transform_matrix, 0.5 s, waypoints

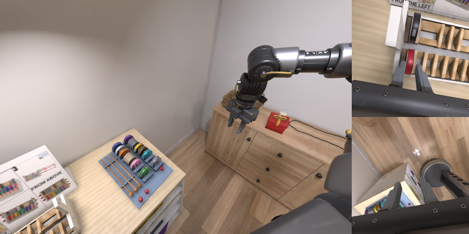R 446 -415 402, 0 0 -100, -98 -18 0, 40. L 321 606 111, 30 14 -94, 41 -91 -1, 23. Base. Head -19 39. Camera 131 -28 811, 73 -25 -63, -33 -94 0
right matrix: 0.184 -0.983 0.001 0.446 -0.983 -0.184 -0.004 -0.415 0.004 0.000 -1.000 0.402; gripper: 0.040
left matrix: 0.859 0.412 0.304 0.321 0.386 -0.911 0.143 0.606 0.336 -0.005 -0.942 0.111; gripper: 0.023
base: 0.000 0.000 0.000
head: -0.335 0.687

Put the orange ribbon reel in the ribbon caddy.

right matrix: 0.184 -0.983 0.001 0.446 -0.983 -0.184 -0.003 -0.415 0.004 0.000 -1.000 0.402
left matrix: 0.958 0.105 0.268 0.386 0.094 -0.994 0.052 0.574 0.272 -0.024 -0.962 0.142; gripper: 0.032
